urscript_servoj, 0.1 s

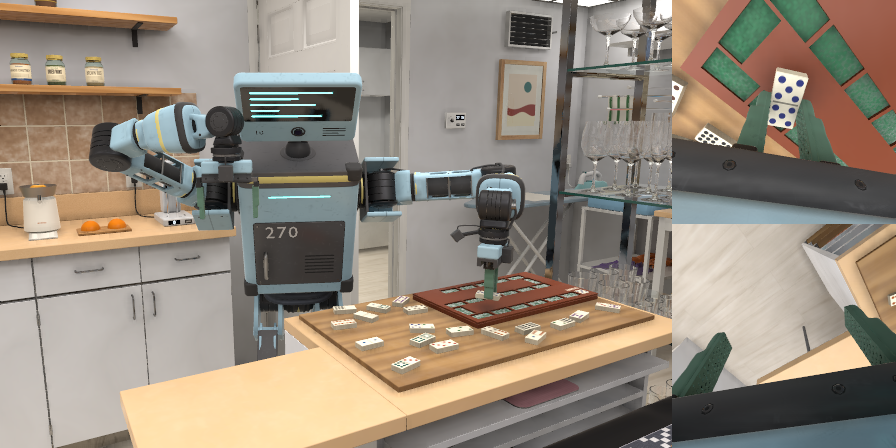R joints 149 42 -92 114 -60 98 -107, 396 -172 263, 0 0 -100, 0 100 0, 110. L joints 134 73 -111 104 95 -86 86, 461 439 69, -1 0 -100, -83 55 0, 26. Torso joints 415. Base. Camera 1668 -57 470, -98 10 -18, 11 99 -1
servoj([2.5931, 0.7408, -1.6057, 1.9891, -1.0387, 1.7147, -1.8615]) # right
rq_move(0) # right
servoj([2.3474, 1.2818, -1.9374, 1.8103, 1.6555, -1.5024, 1.4925]) # left
rq_move(195) # left
set_torso([0.415])
set_base([0.000, 0.000, 0.0000])

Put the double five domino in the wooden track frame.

servoj([2.5955, 0.7403, -1.6045, 1.9878, -1.0370, 1.7170, -1.8612]) # right
servoj([2.3737, 1.3913, -1.9450, 1.7498, 1.6333, -1.5396, 1.5684]) # left
rq_move(221) # left
set_base([0.000, 0.000, 0.0004])
